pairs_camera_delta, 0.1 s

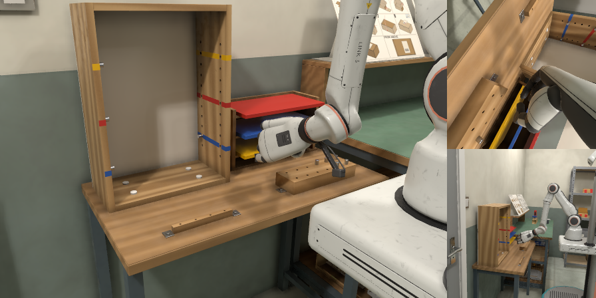R 164 13 1080, 16 11 98, -97 20 14, 3, tips 24 49 155, 25 84 156, 9 62 106, -14 57 94, -31 56 85. Base. Camera 480, 0 -94 -35

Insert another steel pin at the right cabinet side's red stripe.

position x=+50 y=-3 z=+14 rotation rx=-3.8 ry=-0.2 rz=+6.3 thumb thumb_x=+0 thumb_y=+0 thumb_z=+0 index index_x=+0 index_y=+0 index_z=+0 middle middle_x=+0 middle_y=+0 middle_z=+0 ring ring_x=+0 ring_y=+0 ring_z=+0 little little_x=+0 little_y=+0 little_z=+0 | base forward=+0 left=+0 turn_left=+0.0
